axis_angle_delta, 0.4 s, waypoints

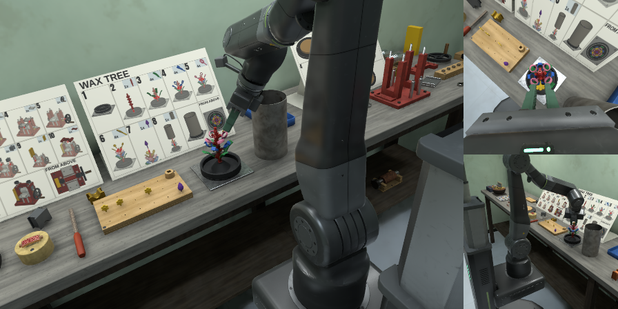R 455 -1 153, 35 35 -87, 72 -70 0, 17. Base. Camera -280 338 584, 76 -35 -54, -47 -88 -10

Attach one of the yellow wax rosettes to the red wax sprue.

position: 0.4 0.2 -0.5; rotation: 0.35 -0.37 0.86 0.9; gripper: 0.0
base: 0.0 0.0 0.0
